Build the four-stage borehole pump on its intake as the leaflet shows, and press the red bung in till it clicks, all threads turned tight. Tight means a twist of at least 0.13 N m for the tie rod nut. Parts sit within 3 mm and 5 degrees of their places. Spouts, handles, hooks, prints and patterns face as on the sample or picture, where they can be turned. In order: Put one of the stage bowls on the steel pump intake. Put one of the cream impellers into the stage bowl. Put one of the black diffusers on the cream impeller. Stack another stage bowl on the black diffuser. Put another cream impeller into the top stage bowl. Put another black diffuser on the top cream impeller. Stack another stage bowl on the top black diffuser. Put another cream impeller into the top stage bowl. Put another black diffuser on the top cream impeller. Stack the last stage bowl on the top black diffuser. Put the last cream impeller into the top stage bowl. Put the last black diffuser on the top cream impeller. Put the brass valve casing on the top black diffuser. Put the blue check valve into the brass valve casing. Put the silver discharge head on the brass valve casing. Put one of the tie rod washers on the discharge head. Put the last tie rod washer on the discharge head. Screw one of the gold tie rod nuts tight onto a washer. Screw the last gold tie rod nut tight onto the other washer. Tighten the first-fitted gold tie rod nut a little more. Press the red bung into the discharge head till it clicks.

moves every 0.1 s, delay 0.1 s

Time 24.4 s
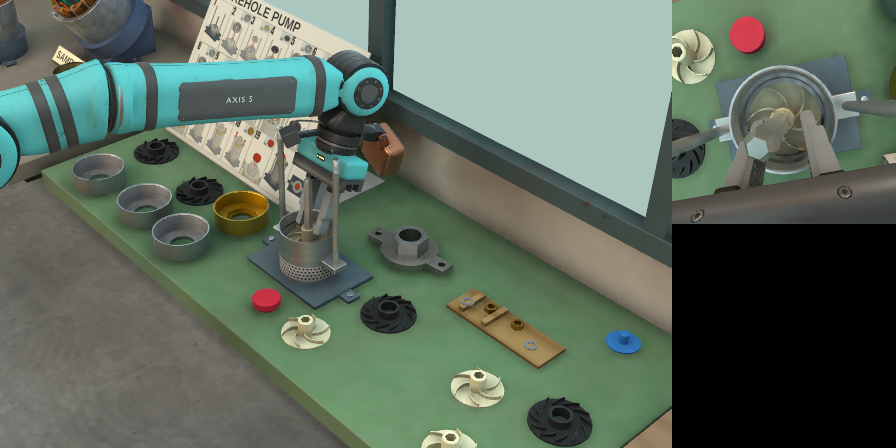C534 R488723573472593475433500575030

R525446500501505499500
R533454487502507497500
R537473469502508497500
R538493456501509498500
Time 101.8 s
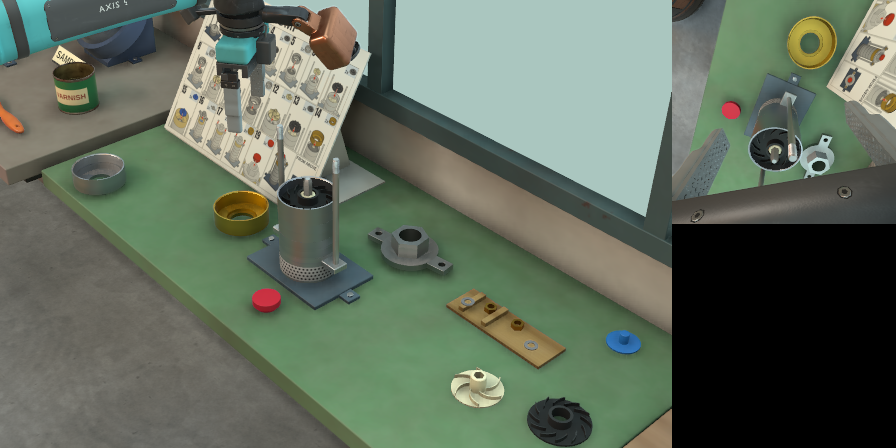C534 R462682588500600499522501598106

R446523535501499500500
R446524534
R447526534501498500500
R448527534
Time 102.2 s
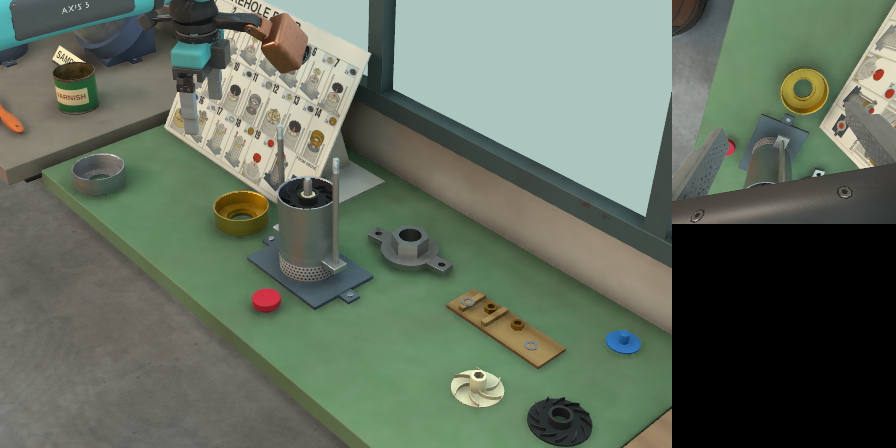C534 R445690600500600500521500598106

R448528534
R449529534500499501500
R448530533
R449531533500498501500
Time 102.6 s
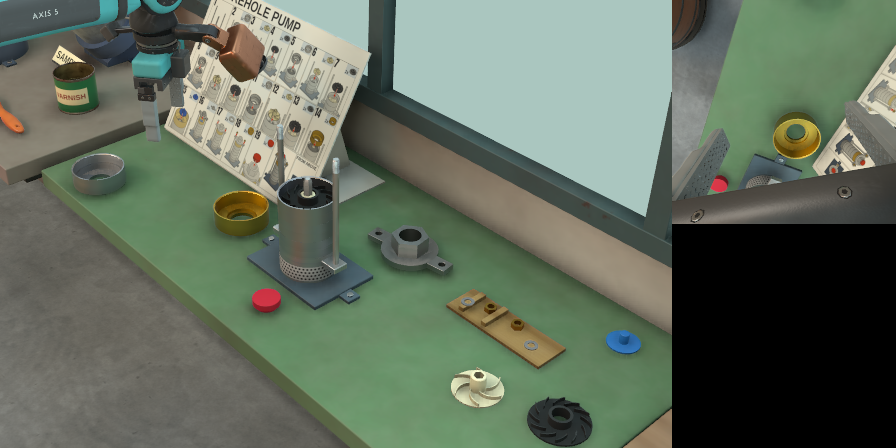C534 R428700612500600500519500598106

R450532533
R451533532501498500500
R451535532
R452536530
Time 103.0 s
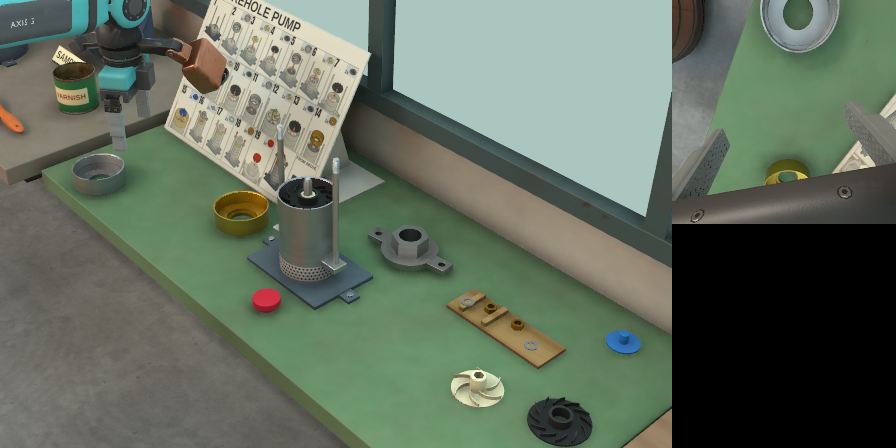C534 R413710621500600499517501598106

R455537529500499500500
R460537526
R469533519
R479527512501499501500
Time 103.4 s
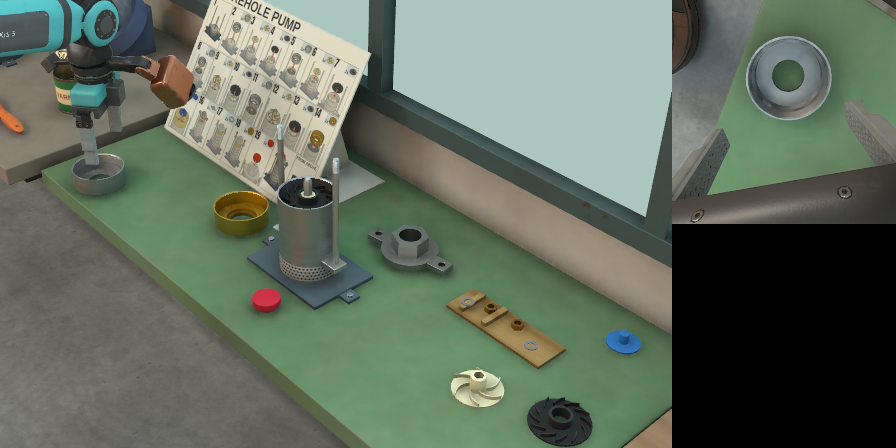C534 R397724633501600499516501599106

R489516505
hold
hold
hold
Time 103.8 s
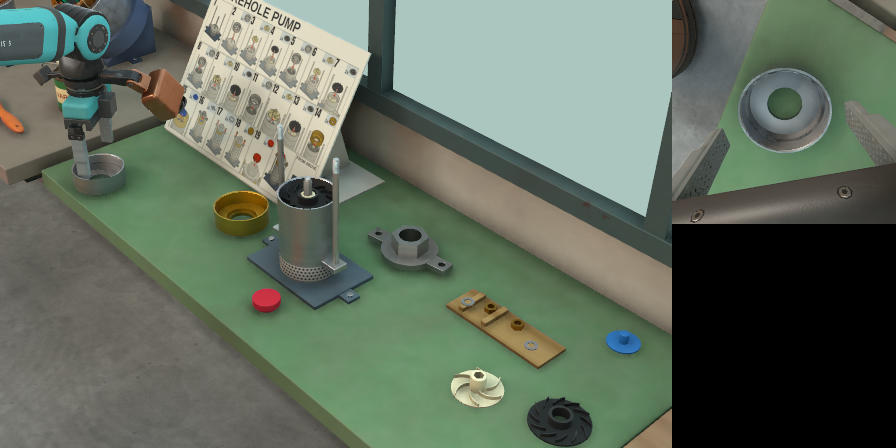C534 R393730635500600500515500599106

hold
hold
hold
R501498498
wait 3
R500499499
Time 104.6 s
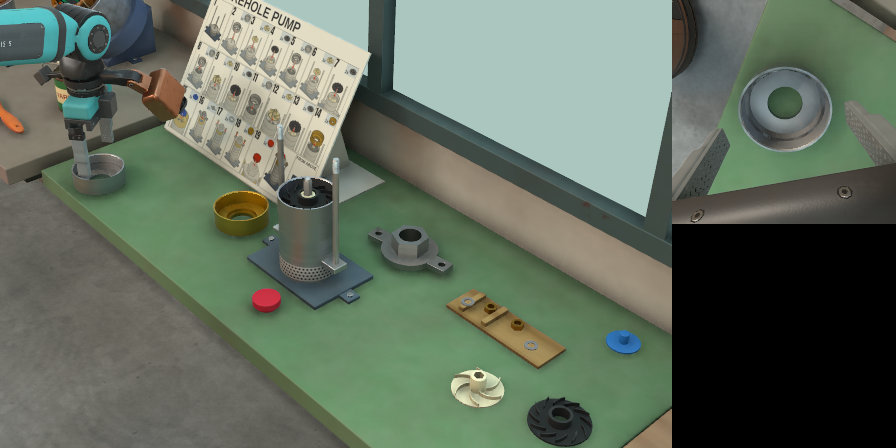C534 R393730635500600500515500599106

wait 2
R500505499
R499511500
R499516500
R499517500
R500516499
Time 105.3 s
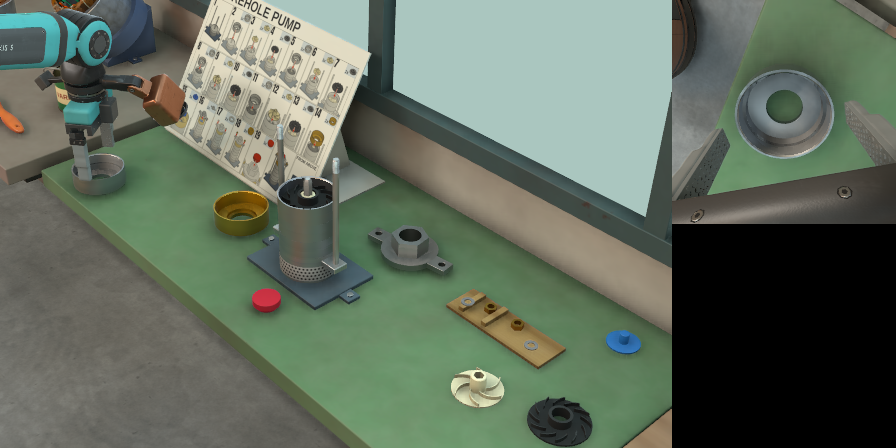C534 R393733635500600500515500599106

R500514498
R500509499
hold
hold
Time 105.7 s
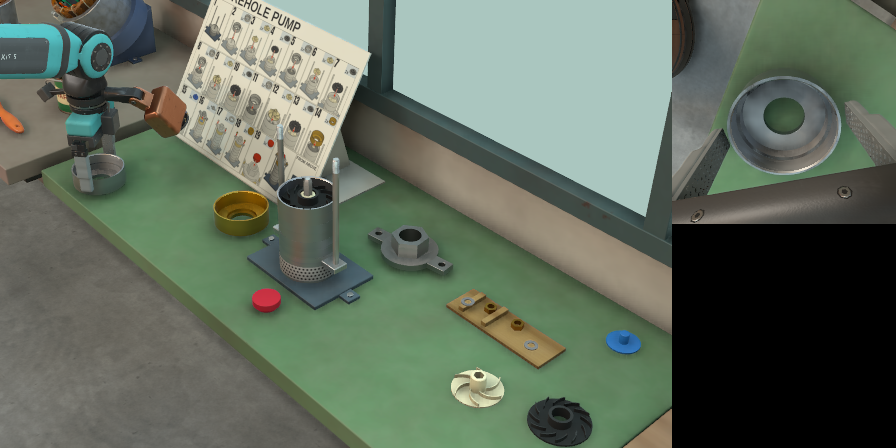C534 R393738635500600500515500599106

R500499499500500500476
hold
hold
hold
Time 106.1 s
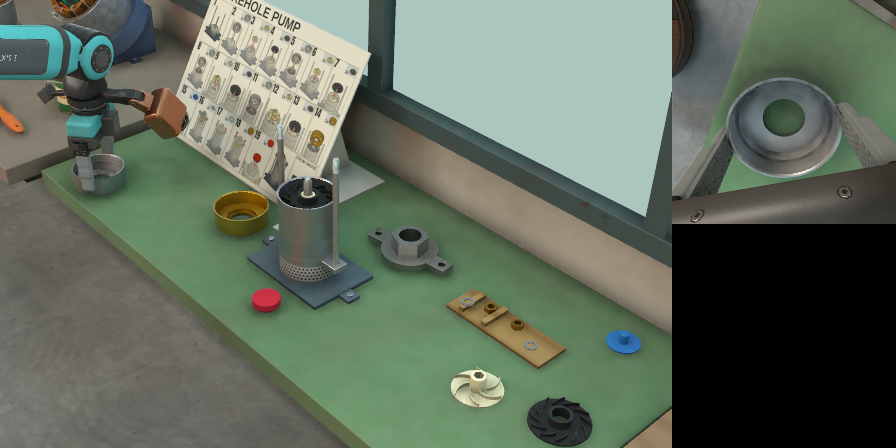C534 R393739635500600500515500599090

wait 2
R501490498
R504480496
R514467489
R525459481
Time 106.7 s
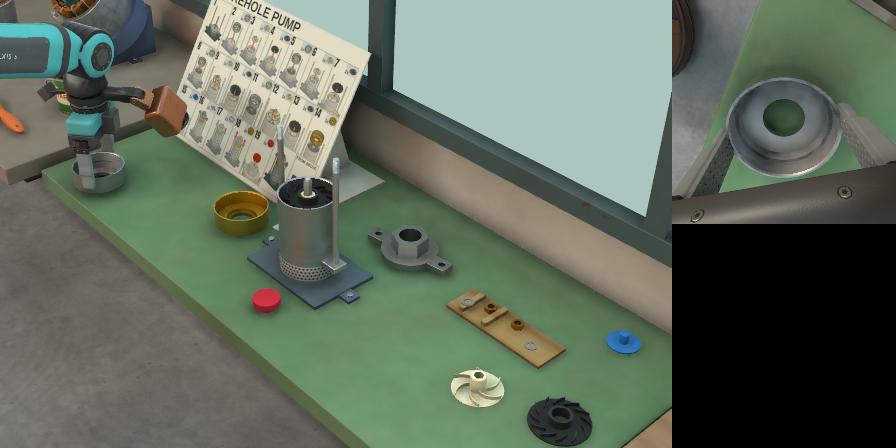C534 R393737635500600500515500599090

R535455474
R541453471
R543454469
R545455469
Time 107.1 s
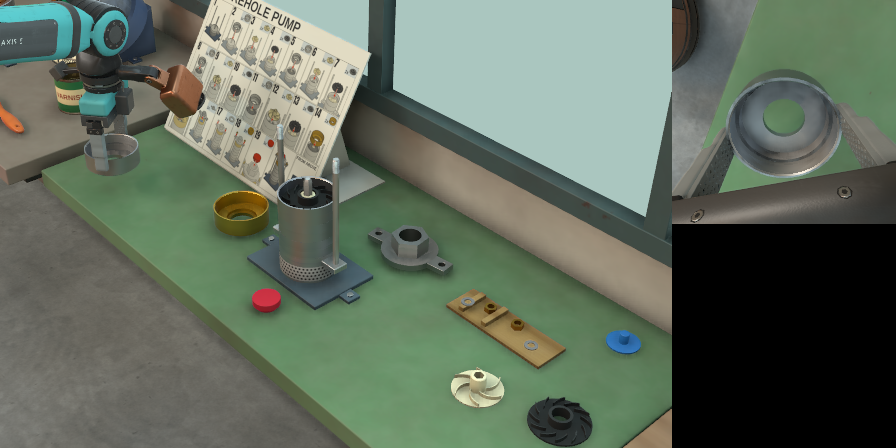C534 R403723628499600500515500599090

R545456468
R546457468
R546458467
R546458467
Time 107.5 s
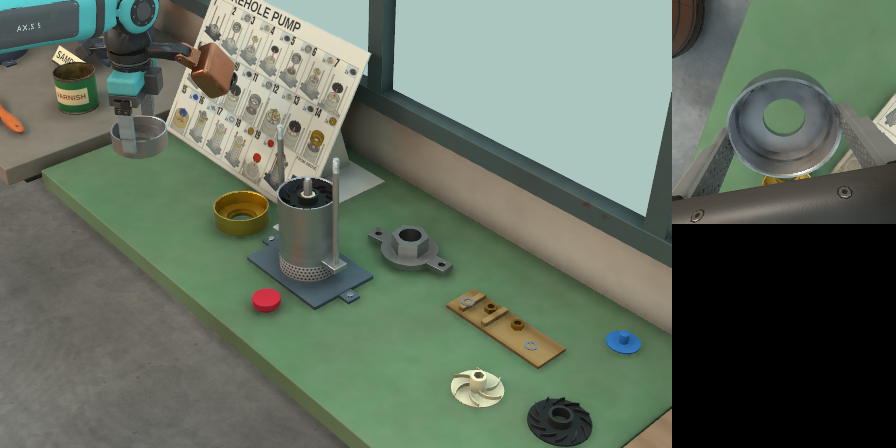C534 R418709618499600500515500599090

R547459467
R547460467
R547461466
R548462466
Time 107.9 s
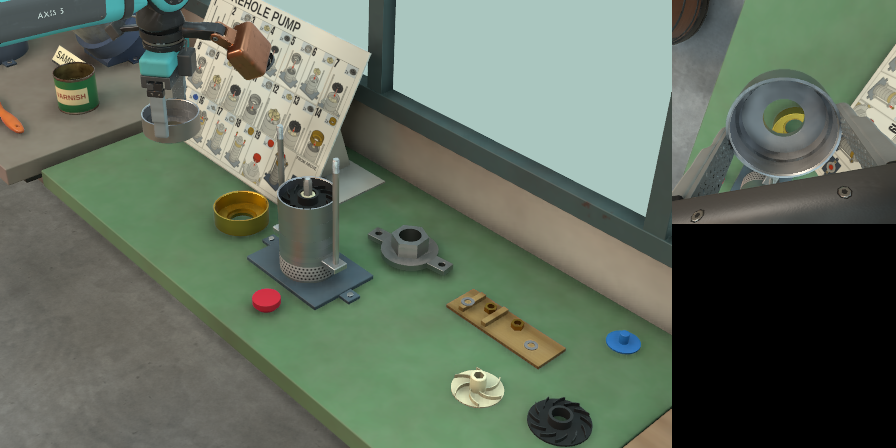C534 R434696607499600500515500599090

R548463465
R549464466
R549466465
R550467465
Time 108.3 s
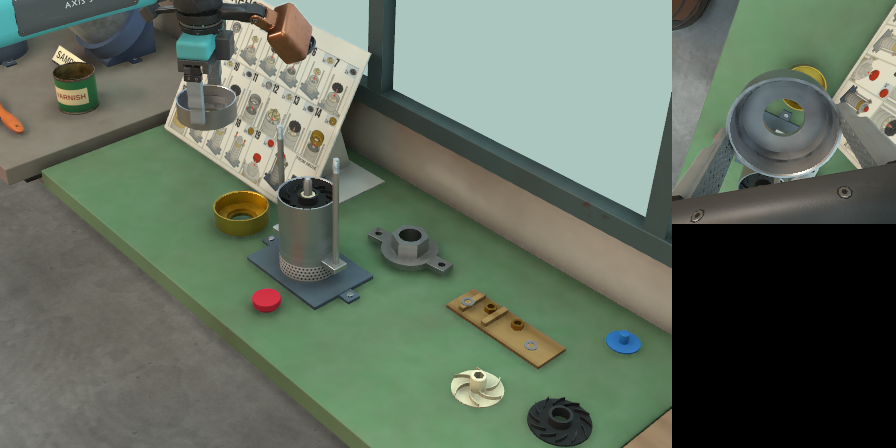C534 R451684596499600500515500599090

R551470464
R552473463
R554480462
R553489462
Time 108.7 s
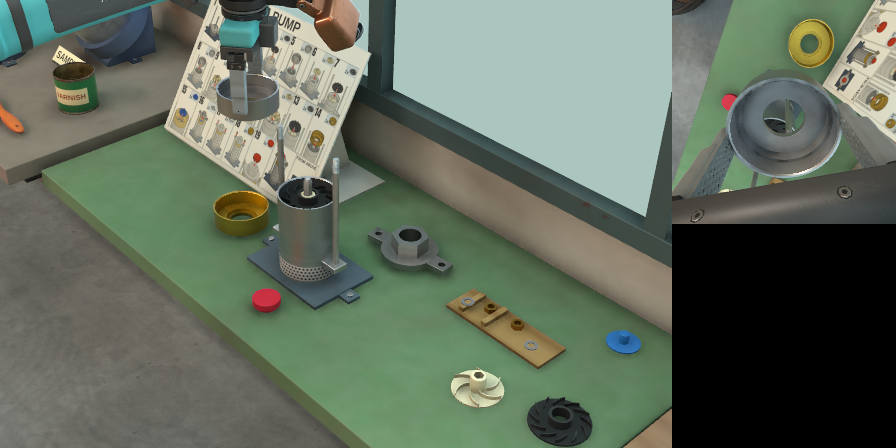C534 R468674585499600500515500599090

R548507466
R539526472
R525543482
R512552491
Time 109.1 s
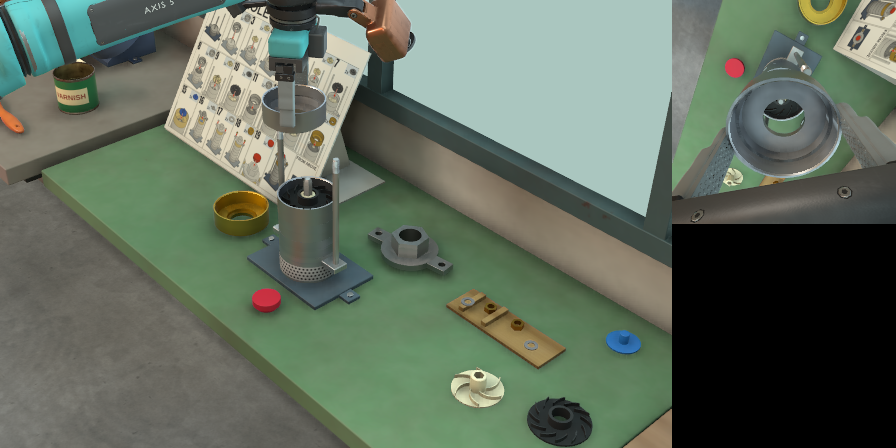C534 R485675573499600500515500599090

R503547497
R499535499
R498520500500500499500
hold
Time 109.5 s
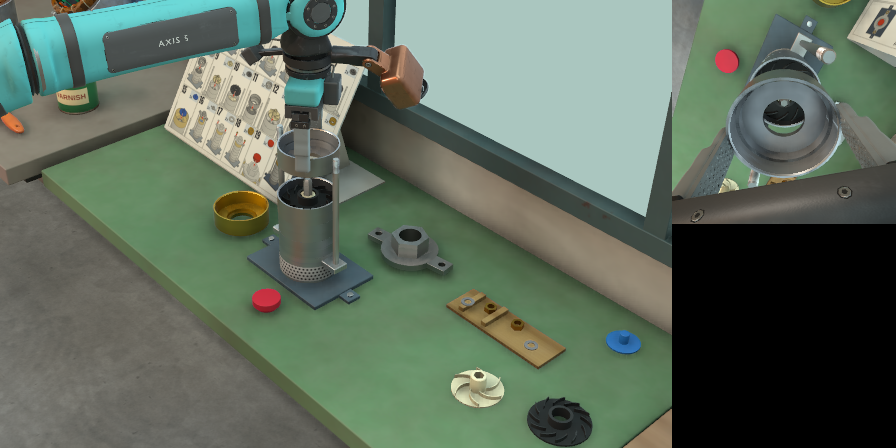C534 R488691571499600500515500599090

hold
hold
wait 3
R498498501
R497498501
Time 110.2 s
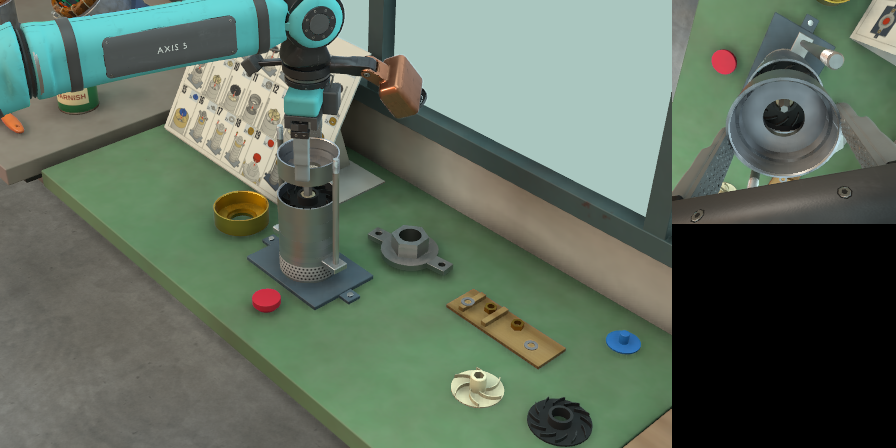C534 R488693571500600500515500599090

hold
hold
hold
R499502500
R498508500
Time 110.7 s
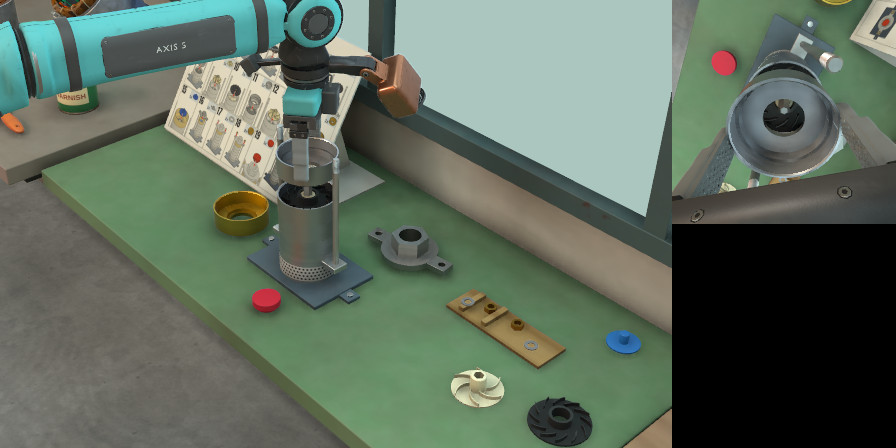C534 R488693571500600500515500599090

R498516500
R498521500
R499520500
R499516500
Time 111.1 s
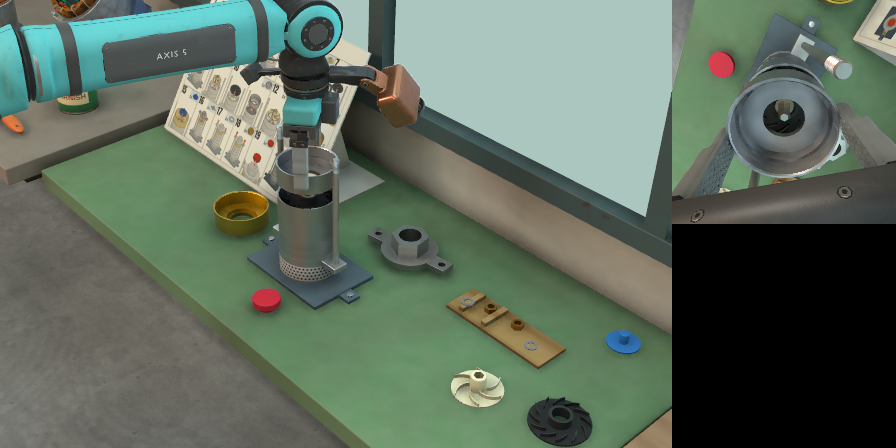C534 R487698571500600500515500599090

R499510500
R498506500
R498503500
hold
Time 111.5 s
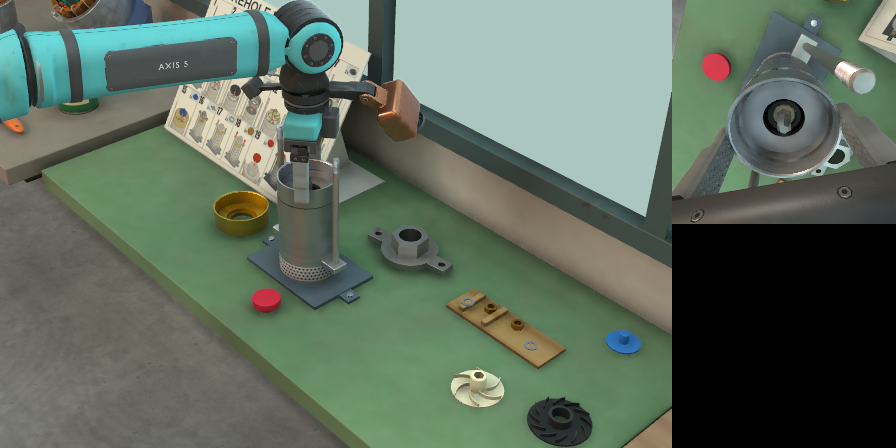C534 R488703571500600500515500599090

hold
R499499501500500500510
R499499501500500500509
hold
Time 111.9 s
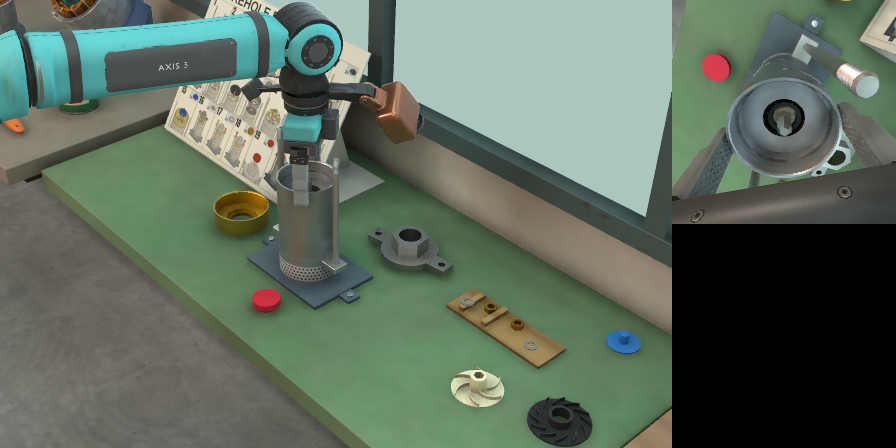C534 R487704571500600500515500599100

R499499500
hold
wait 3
R499486500
R499472500
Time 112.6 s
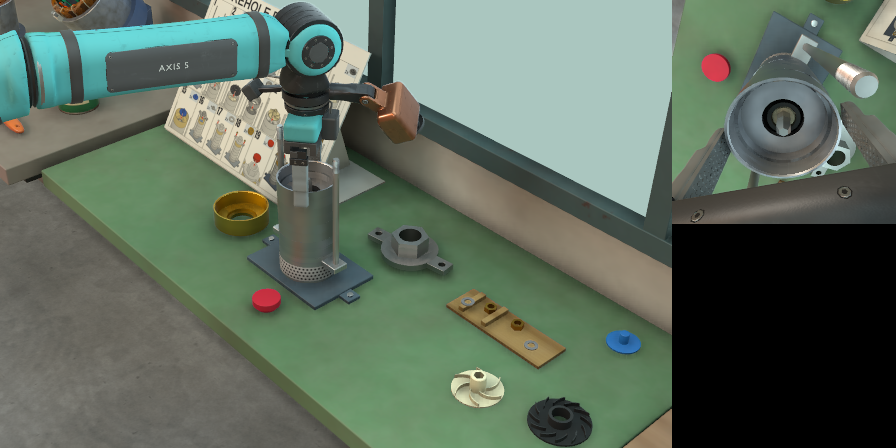C534 R487704571500600500515500599099

R499452499
R500440497500499500500
R508437489500498500500
R518444478500497500460
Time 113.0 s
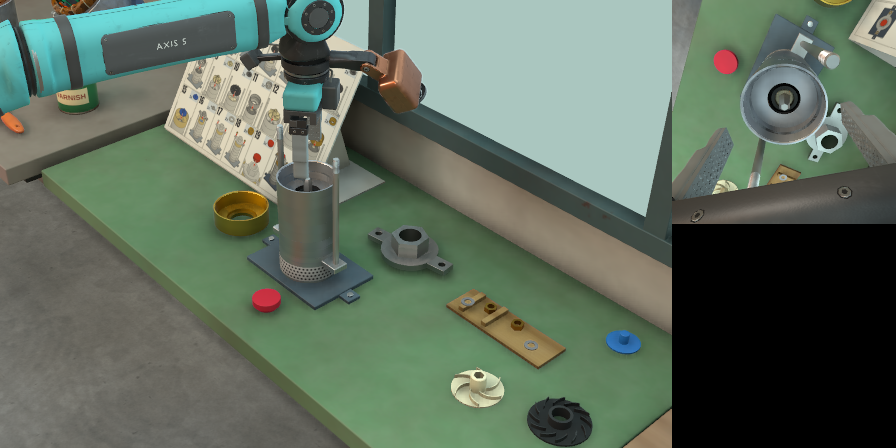C534 R488688571500600500515500599099

R530466465500497500460
R538487454500496500460
R542509449500496500461
R543521448500496500500
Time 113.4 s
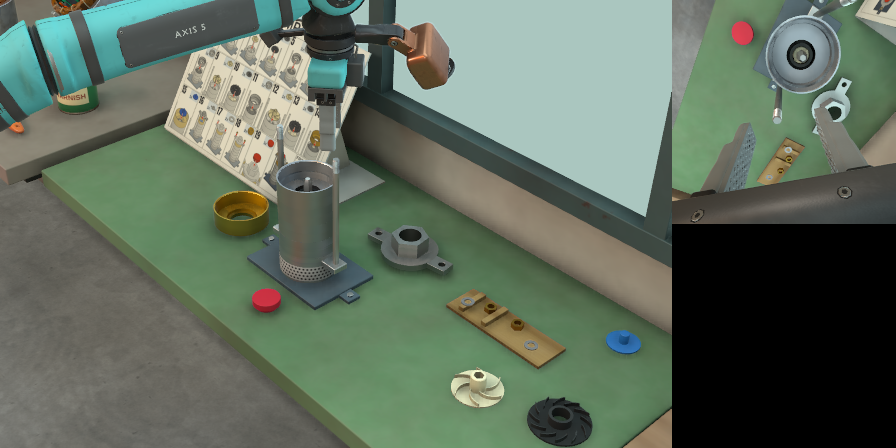C534 R498678560500600500511500599044

R541529450500496500500
R540533451500496500500
R539537453499496499500
R538539453499496499500
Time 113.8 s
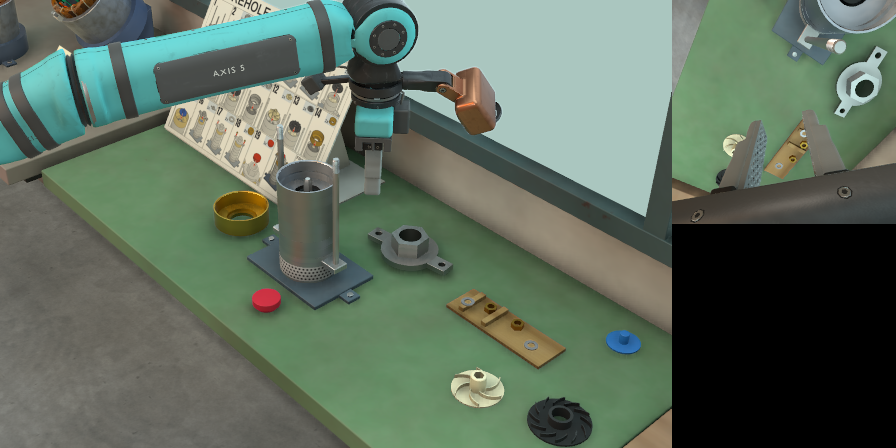C534 R512688543499600501506499600034

R537541455499496499500
R537542455500496500500
R536543457500496500500
R536544457500496500500
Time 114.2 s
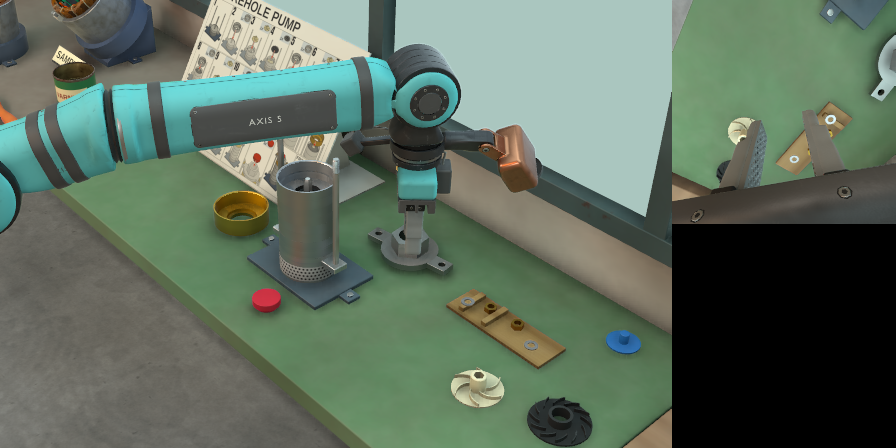C534 R525702528500600500501500600034

R535545458500496499500
R534546458500496499500
R533546460500496499500
R530545463
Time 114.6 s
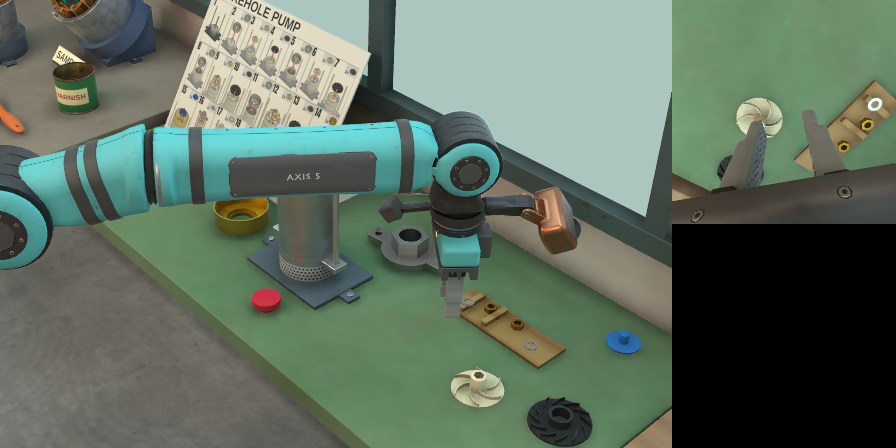C534 R536716516500600500497500600034

R524538471499497500500
R516530480
R509517489
hold
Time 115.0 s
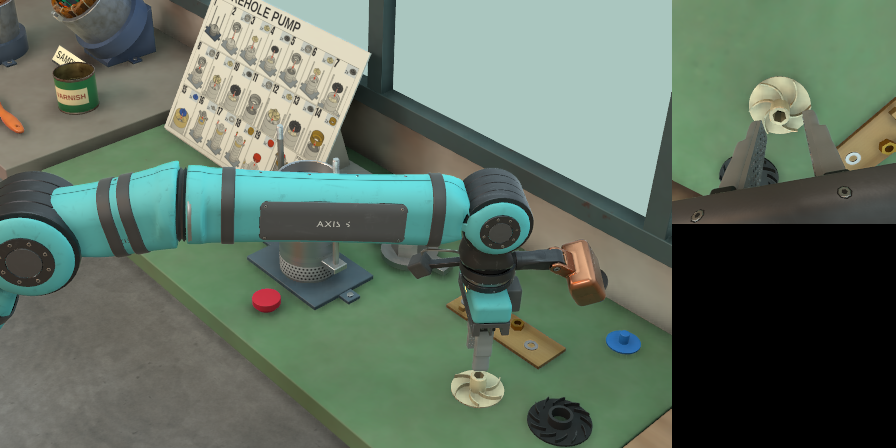C534 R546731505500600500494500600034

hold
hold
hold
R498504500
R498510500
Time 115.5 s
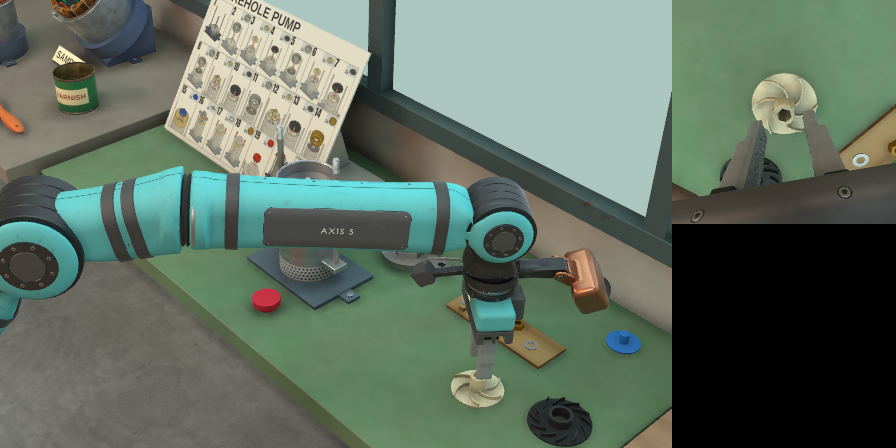C534 R546732504500600500493500600034

R498514500500499499500
R499515500
R499514500
R499512500
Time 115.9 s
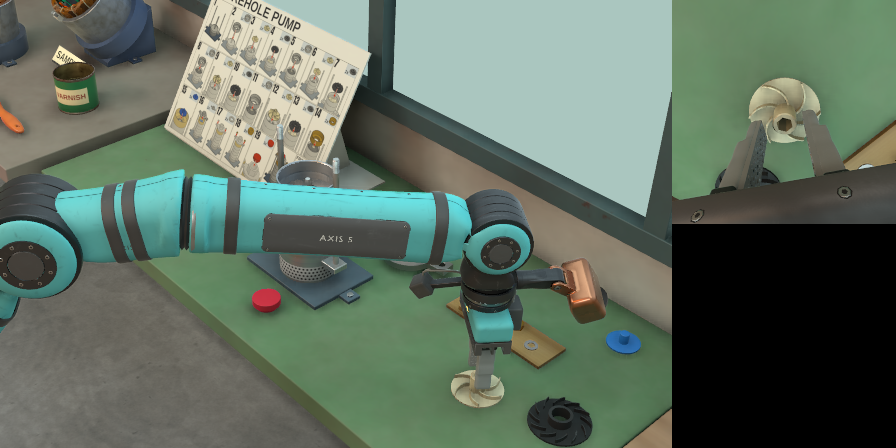C534 R546737504500600500493500600034

R499507500
R498503500
hold
R499499500500500500480
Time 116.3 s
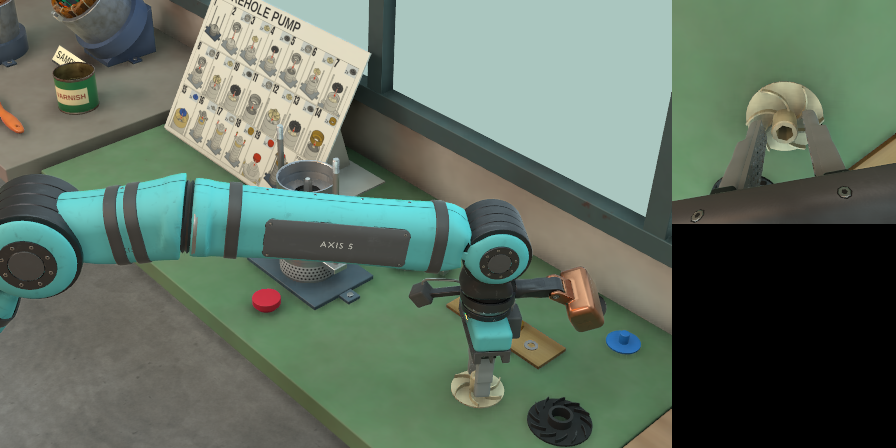C534 R546740504500600500493500600034

R499498500
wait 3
R499498501500500500494
hold
hold
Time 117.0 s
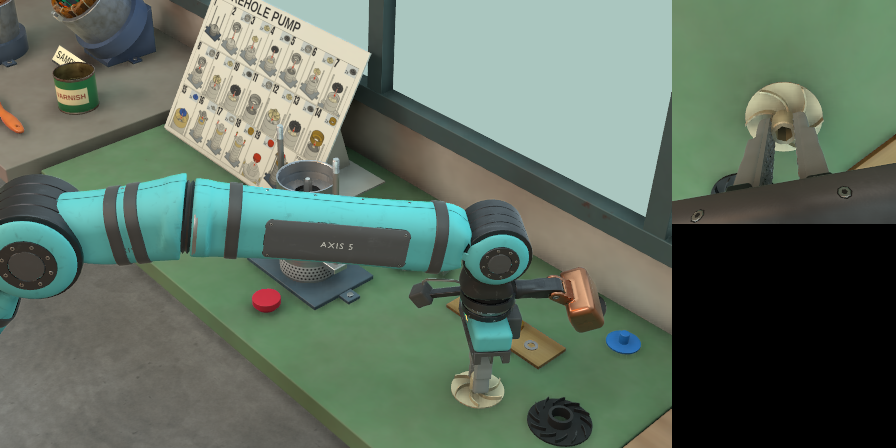C534 R546740504500600500493500600019

R498486500
R498474500
R496461502500501500500
R493455507500503500500
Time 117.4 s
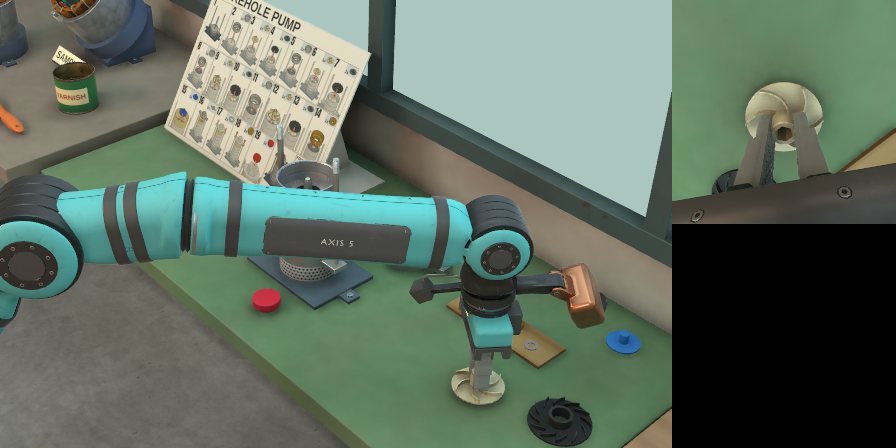C534 R546737504500600500493500600019

R485451516500506500500
R477448526500508500500
R471447533500510500500
R467447537500511500500
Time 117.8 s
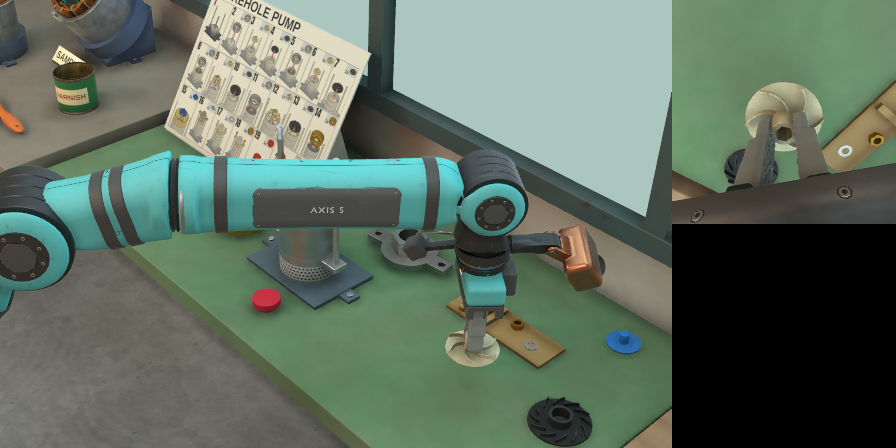C534 R543722508500600500498500600019

R466448538500511500500
R465449539500511500500
R464450540500511500500
R463451541500511500500
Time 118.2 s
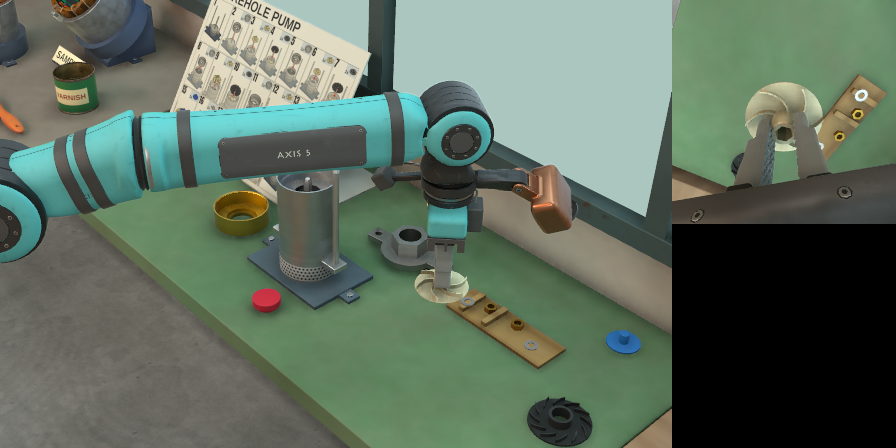C534 R532705521500600500511500599019

R462453542501511500500
R462455543501511500500
R461457544500510500500
R460459545500510500500
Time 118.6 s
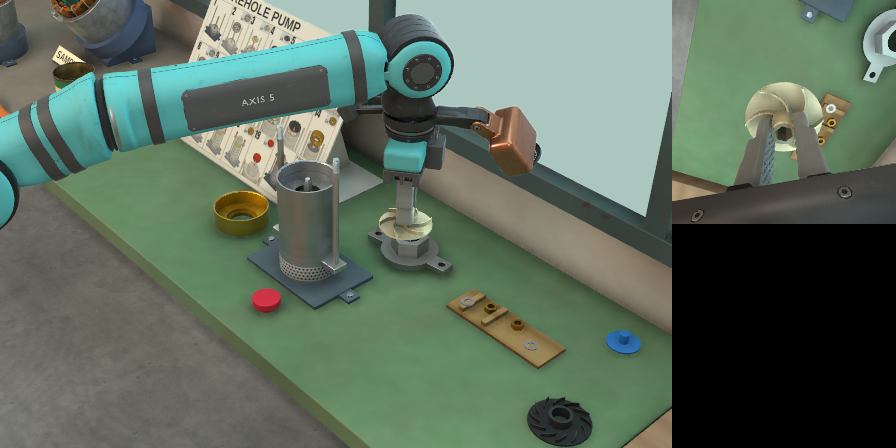C534 R520690534500600500523500597019

R458462547500507500500
R457466548
R456473550
R455483551
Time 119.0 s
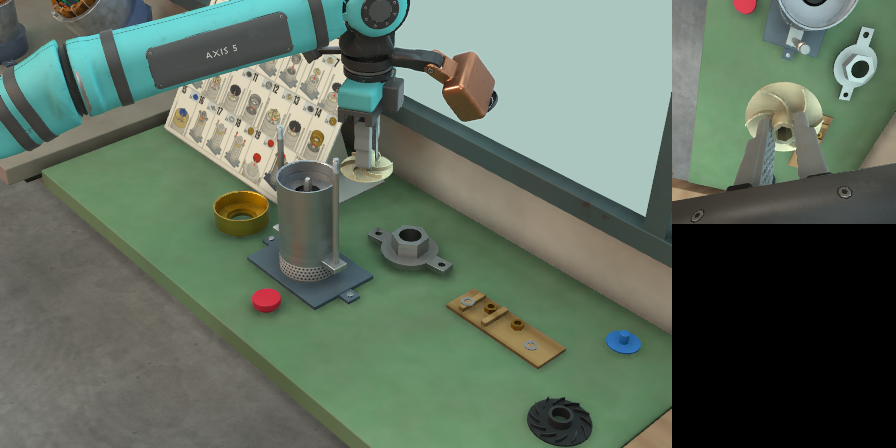C534 R507677550500600500532500595019

R456501549
R460520544
R469539533
R479550522
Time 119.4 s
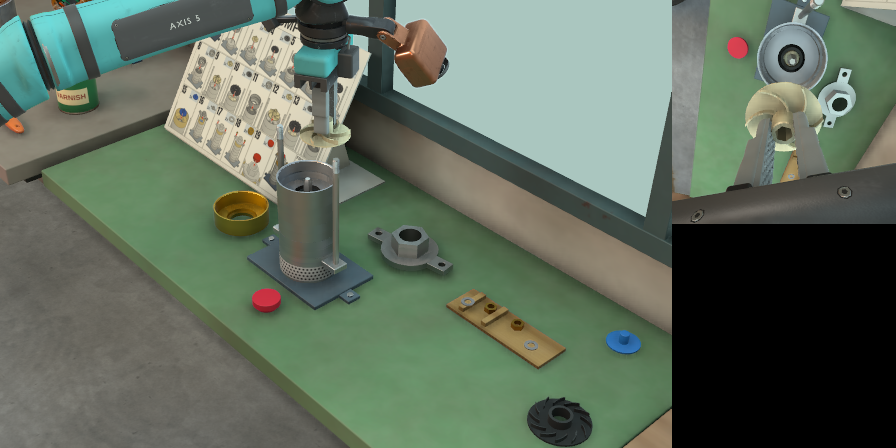C534 R493676566500600500532500595019

R488548512
R494537505
R497521502
hold
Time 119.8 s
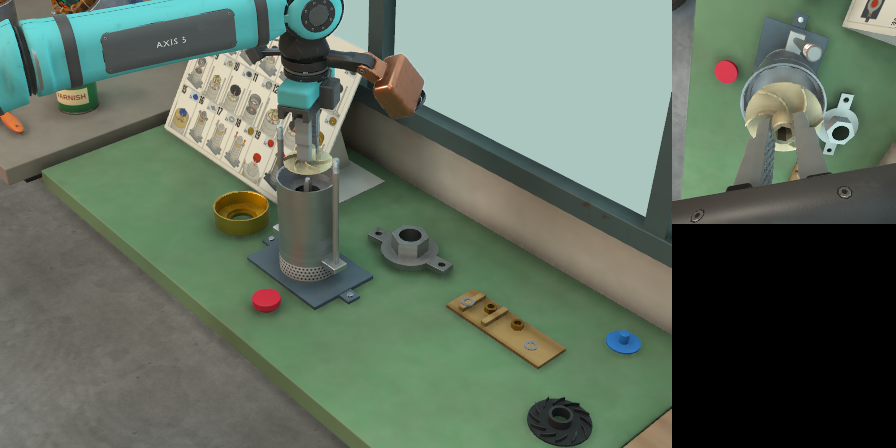C534 R488692571500600500532500595019

hold
R499500500
hold
hold
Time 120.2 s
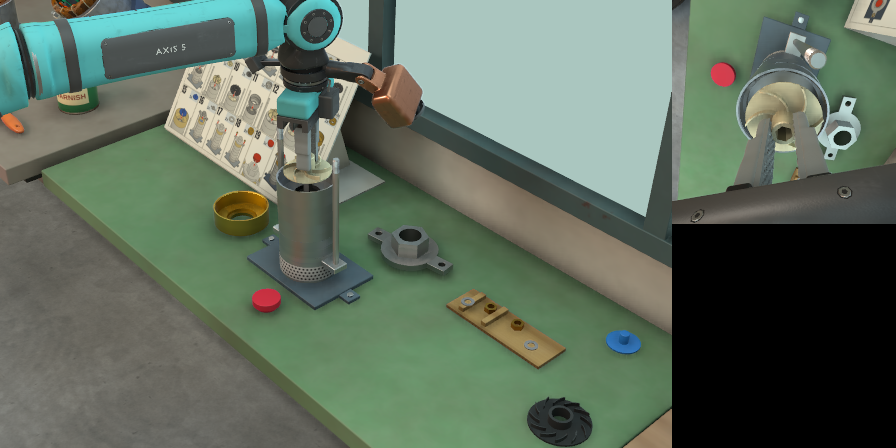C534 R487694572500600500532500595019

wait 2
R498500500
R498502500
R499504500
R499505500
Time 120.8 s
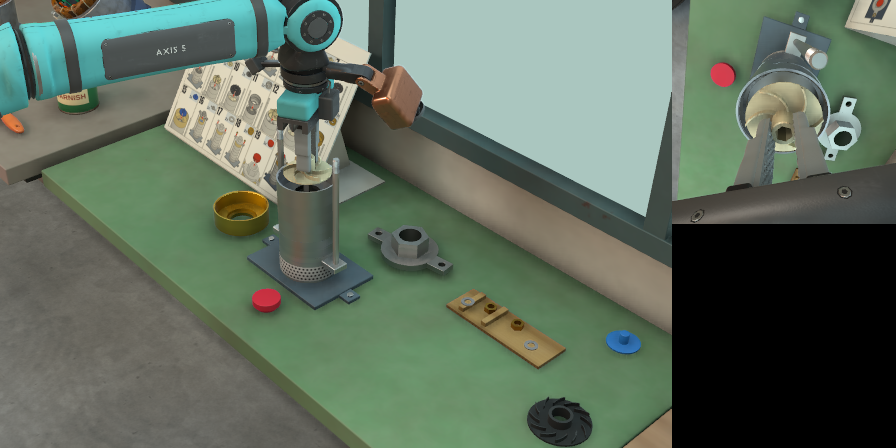C534 R487695572500600500532500595019

R499506500
R499506500
R499505500
R499505500
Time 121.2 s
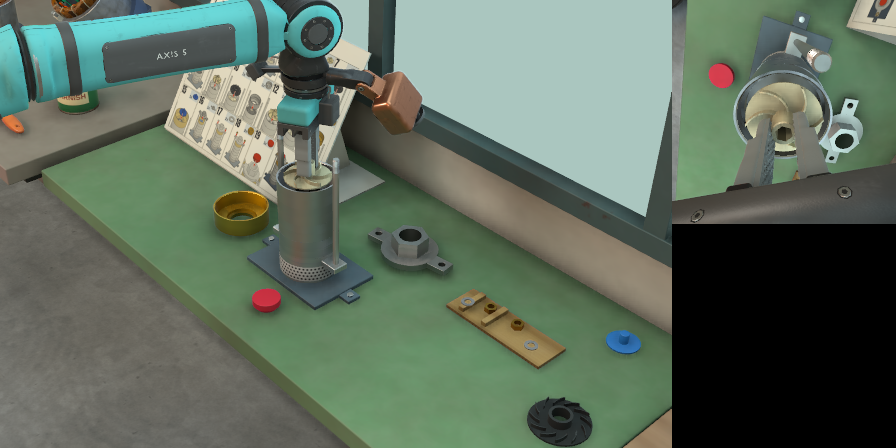C534 R487697571500600500532500595019

R498505500
R498505500
R498505500
R499505500
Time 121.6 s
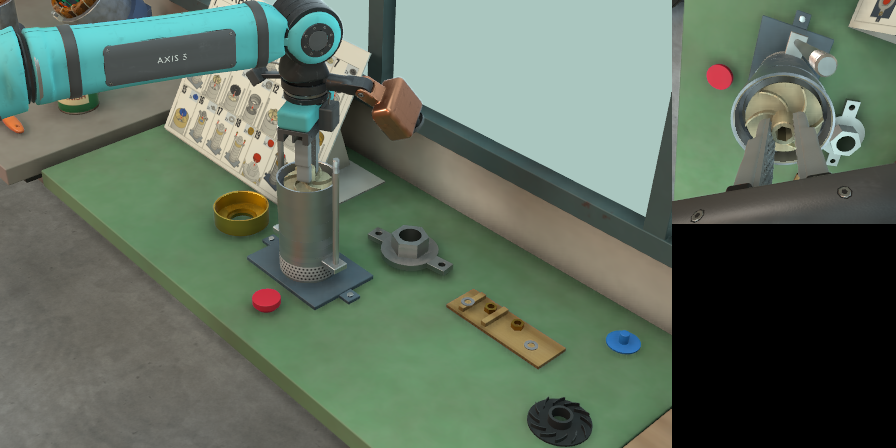C534 R487700571500600500532500595019

R499506500
R499506500
R499506500
R499505500
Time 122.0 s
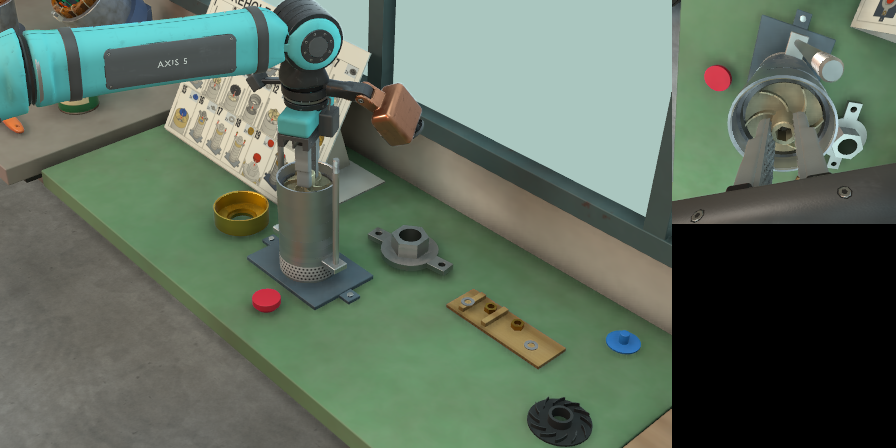C534 R487702571500600500532500595019

hold
hold
hold
R498499500500500500512
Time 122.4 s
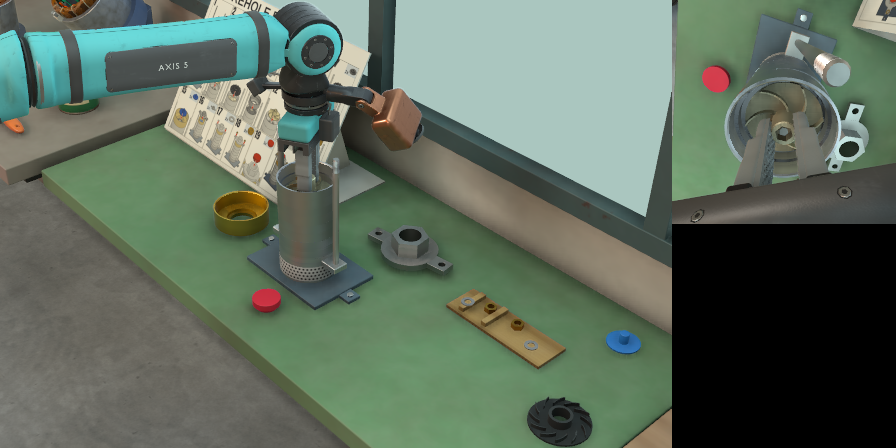C534 R488704571500600500532500595019

hold
hold
hold
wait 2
R499486500
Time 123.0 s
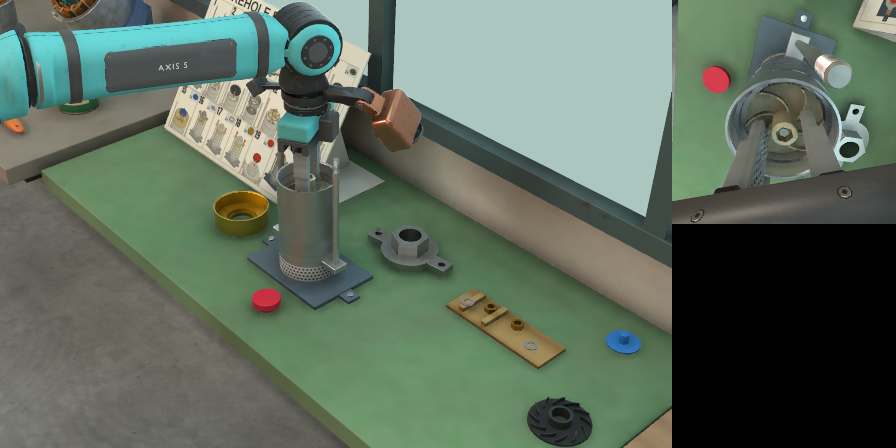C534 R487704571500600500532500595031

R499472500
R499453500500499500500
R501442498500497500500
R509439490500492500500
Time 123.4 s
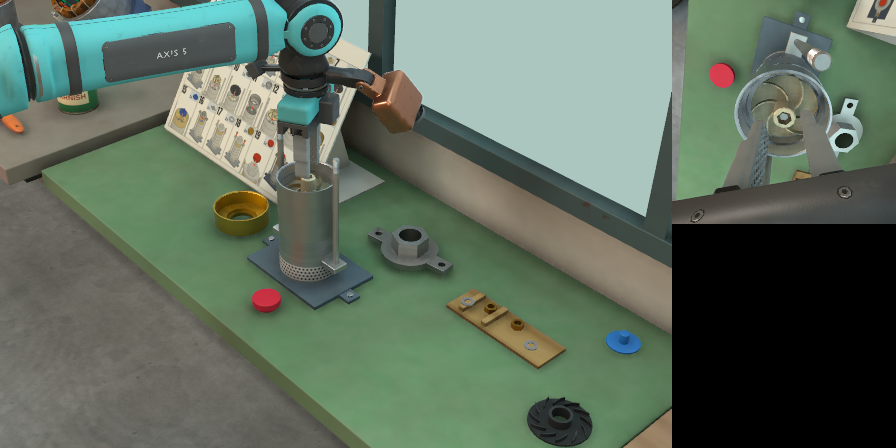C534 R487697571500600500532500595031

R520446479500487500540
R532464466500484500540
R541483456500482500540
R546501452500482500524
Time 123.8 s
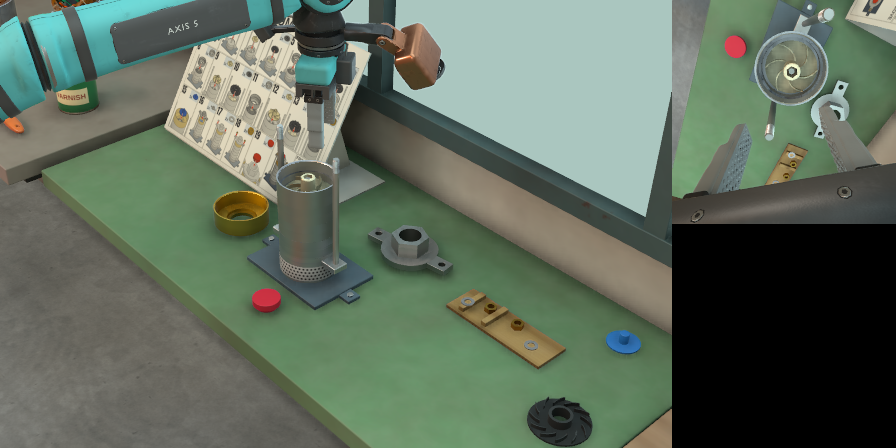C534 R495678564500600500518500598074

R547513450500482500500
R546521451500482500500
R545525452500482500500
R544528454500482500500
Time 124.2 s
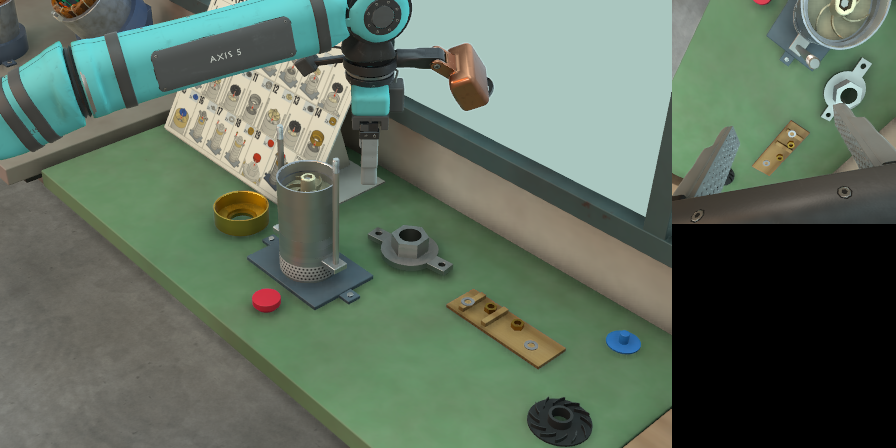C534 R511683548500600500497500600087

R543531455500482499500
R543532455500482499500
R542533456499482499500
R542535456499482500500
